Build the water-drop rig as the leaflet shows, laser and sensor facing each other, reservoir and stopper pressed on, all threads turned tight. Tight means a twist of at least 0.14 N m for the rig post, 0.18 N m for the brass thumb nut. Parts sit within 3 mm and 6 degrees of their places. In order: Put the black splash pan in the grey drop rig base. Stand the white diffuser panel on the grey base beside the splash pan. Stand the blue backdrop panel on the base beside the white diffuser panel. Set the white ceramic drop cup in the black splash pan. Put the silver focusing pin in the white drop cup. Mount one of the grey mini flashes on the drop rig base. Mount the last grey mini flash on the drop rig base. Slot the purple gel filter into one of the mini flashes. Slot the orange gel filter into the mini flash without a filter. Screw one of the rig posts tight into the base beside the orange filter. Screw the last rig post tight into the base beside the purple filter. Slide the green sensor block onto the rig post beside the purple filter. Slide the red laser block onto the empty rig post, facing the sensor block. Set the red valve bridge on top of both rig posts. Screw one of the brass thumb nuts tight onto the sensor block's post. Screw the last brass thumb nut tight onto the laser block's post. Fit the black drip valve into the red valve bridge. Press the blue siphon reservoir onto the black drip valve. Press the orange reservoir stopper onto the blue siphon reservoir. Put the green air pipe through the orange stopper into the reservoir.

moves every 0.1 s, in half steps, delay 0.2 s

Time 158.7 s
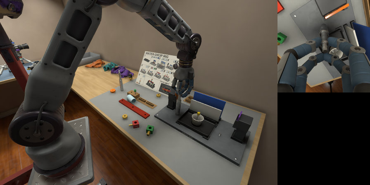C530 R552584393500600500599500514007t519491645i518514646m482504644r482496645e479473355

R486498506502612501500
R487498509502612501500
R489498508502598501500
R492498503500558500500
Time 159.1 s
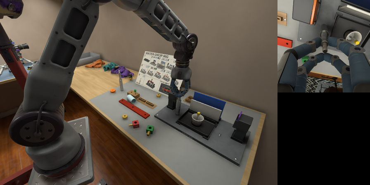C530 R549584394500600500579500438007t518491645i518513645m482504644r482496645e477472355

R496498500500522500500
hold
hold
Rt501527483i499461474m500464473r500536472
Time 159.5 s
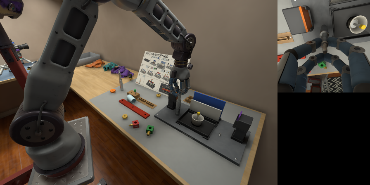C530 R548584395500600500561500420007t517491645i518513645m482504644r482496645e477472356

R497496496t500507497i500489496m500490495r500510495
Rt500499500i500500501m500500501r500500501
Ri500501500m500501500r500500499
Rt500500499r500500499
Ri500500499m500500499r500500499
Rt500498499i500502499m500502499r500498499
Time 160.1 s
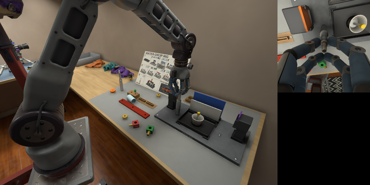C530 R548583395500600500560500420012t517487646i518516647m482507646r482493646e476471355

Rt501493500i500507500m500510501r500491501
Rt501489500i500510500m500513501r500487501
Rt501492501i500507501
Rt500498501i500502501m500507501r500492501
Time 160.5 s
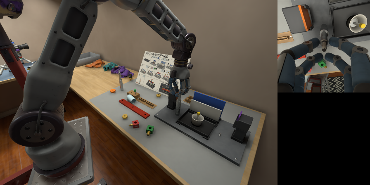C530 R548583395500600500560500420024t518481646i518521646m482514646r482486646e476471355

Ri500499500
Ri500497500
R500502500m500501500
hold
hold
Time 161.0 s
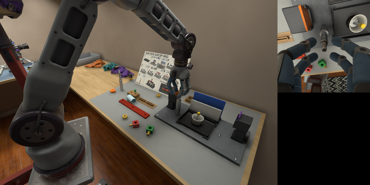C530 R548583395500600500560500420028t518479647i518523647m482521647r482479647e476471355

hold
R500472500
R500440500
R498414499
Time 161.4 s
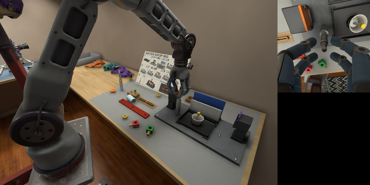C530 R548582395500600500560500420027t518479647i518522647m482521647r482479647e476471355

R493408505499498502500
R463422533499490502500
R432450564500480500500
R409476584500474500500
